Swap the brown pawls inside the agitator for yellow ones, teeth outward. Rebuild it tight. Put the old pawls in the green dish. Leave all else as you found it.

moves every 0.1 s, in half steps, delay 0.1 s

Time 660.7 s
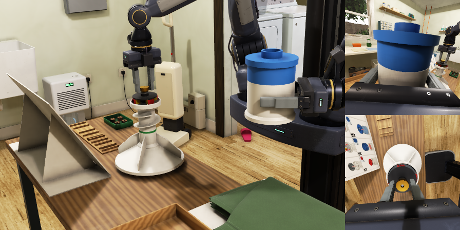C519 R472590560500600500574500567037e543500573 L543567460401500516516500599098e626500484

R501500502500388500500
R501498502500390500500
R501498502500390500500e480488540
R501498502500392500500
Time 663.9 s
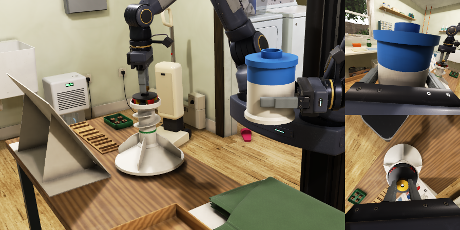C519 R472590560500600501463501407027e527496603 L543567461401500516516500599098e626500484

R501500502500610500500
R501500502500610500500
R501500502500610500500e517498473
R501500502501610502500
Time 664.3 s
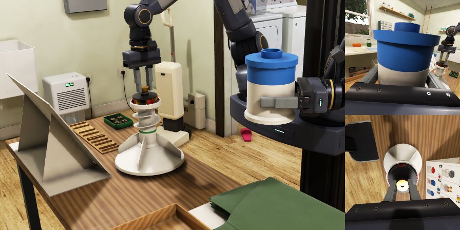C519 R472590560501600500407501464027e530496598 L543567461401500516516500599098e626500484

R501500502501612502500
R500500504500610500500
R500500504500610500500e519500465
R501500502501610502500
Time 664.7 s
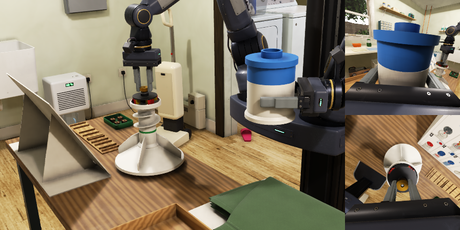C519 R472590560501600500411501545027e534495592 L543567461401500516516500599098e626500484

R501500502501610502500
R499500503500610500500
R499500503500614500500e521510454
R501500502501610502500
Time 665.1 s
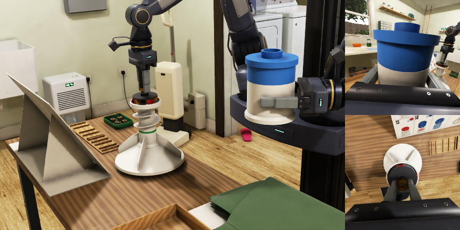C519 R472590560501600499473501596027e538497584 L543567461401500516516500599098e626500484

R501500502501608502500
R500500504500612500500
R500500504500610500500
R501500502502612499500e520524444
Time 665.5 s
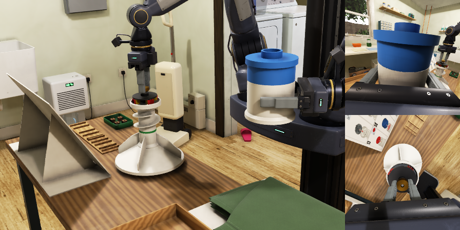C519 R472590560500600499553501585027e542499575 L543567460401500516516500599098e626500484

R501500502503610501500
R502500503503612501500
R500500504500610500500
R500500504500610500500e512536451
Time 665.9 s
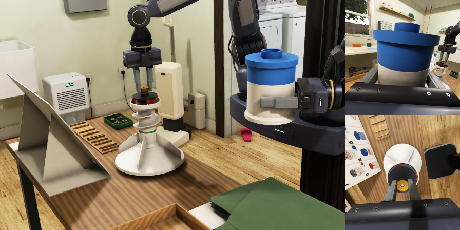C519 R472590560500600500598500518027e546505564 L543567460401500516516500599098e626500484

R501500502500602500500
R501500502500566500500
R502500503500524500500
R500500504
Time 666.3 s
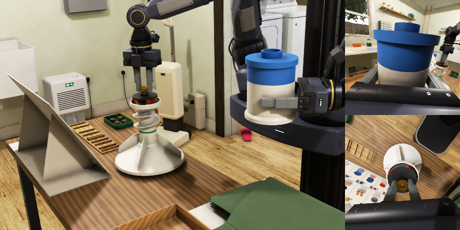C519 R472590560500600500592500460027e547510558 L543567460401500516516500599098e626500485

hold
R499500503500500500510
hold
hold
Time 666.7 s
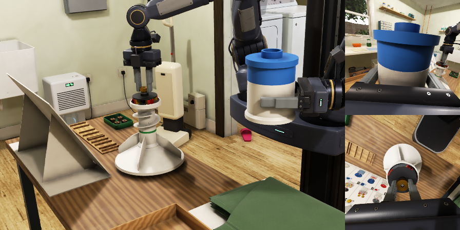C519 R472591560500600500592500460030e547510558 L543567460401500516516500599098e626500484

hold
R502498503500492500500
R502498503500454500500
R501500502500414500500
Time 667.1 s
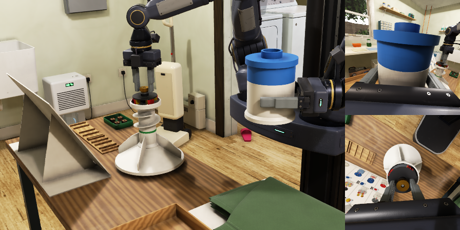C519 R472591560500600500596500473037e547508560 L543567460401500516516500599098e626500484

R499500503500392500500
R499498503500388500500e487474541
R502498503500392500500
R501498502500390500500
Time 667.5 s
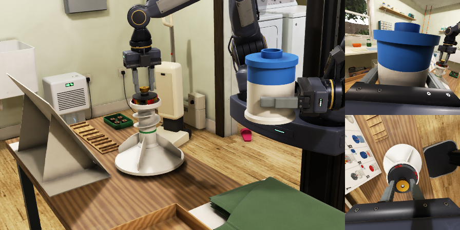C519 R472591560500600500586500550037e544502569 L543567460401500516516500599098e626500484

R501498502500388500500
R499498503498390501500
R500498504500388500500e481484542
R502498503500388500500
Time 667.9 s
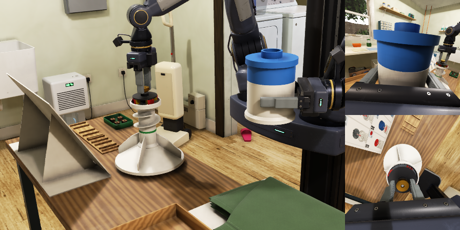C519 R472591560500600500520500598037e540498580 L543567461401500516516500599098e626500484

R503500501500392500500
R501500502500390500500
R501498502500392500500e480496533
R501498502500390500500
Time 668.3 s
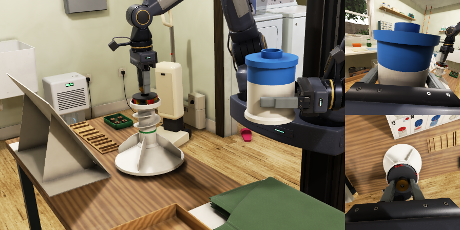C519 R472591560500600500443500582037e536496588 L543567461401500516516500599098e626500484

R501498502500388500500
R500498504500390500500
R500498504500390500500e483500527
R501500502500390500500
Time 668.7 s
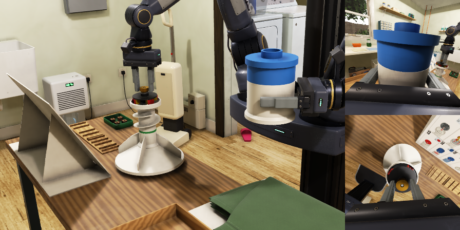C519 R472590560500600500401500513037e532495596 L543567461401500516516500599098e626500484

R503500501500390500500
R501498502500390500500
R501498502500390500500
R501498502500390500500e487504517
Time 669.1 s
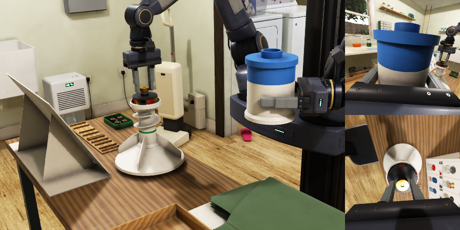C519 R472591560500600500423500437037e528496601 L543567461401500516516500599098e626500484

R501498502500388500500
R501500502500390500500
R500500504500390500500
R502498503499398498463
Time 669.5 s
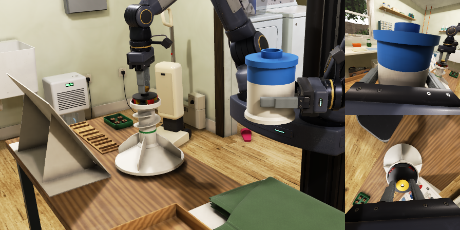C519 R472591560500600501495501400037e525497606 L543567461401500516516500599098e626500484

R501498502500432500500
R500498500498468501500
hold
hold
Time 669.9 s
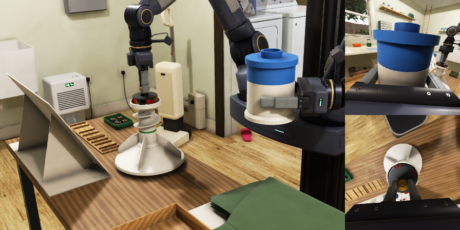C519 R472591560500600500527500404027e524497607 L543567461401500516516500599098e626500484

hold
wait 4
R503498501
hold
hold
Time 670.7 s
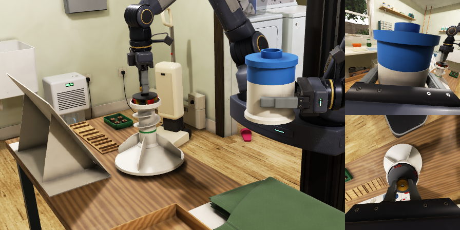C519 R472591560500600501527501404027e524497607 L543567461401500516516500599098e626500485

hold
R503498501499544498500e506498487
R503498501499586498500
R503498501500604500500
R501498502500602500500
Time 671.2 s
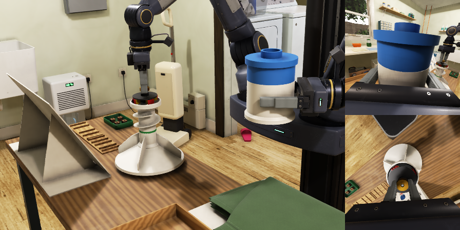C519 R472591560500600501487501401027e526496604 L543567461401500516516500599098e626500485

R501498502500606500500
R501498502500606500500e515496475
R501498502500604500500
R501498502500606500500
